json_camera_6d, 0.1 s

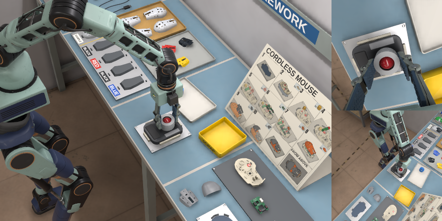R 4 33 1661, 1 66 75, 87 -37 32, 53. Camera 1334, 0 -66 -75
{"arm": {"position": [0.004, 0.033, 1.661], "rotation": [-0.494, -0.649, 0.579, 0.870, -0.375, 0.321], "gripper": 0.053}}

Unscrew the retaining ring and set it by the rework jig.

{"arm": {"position": [0.004, 0.034, 1.662], "rotation": [-0.820, -0.429, 0.380, 0.573, -0.617, 0.540], "gripper": 0.044}}
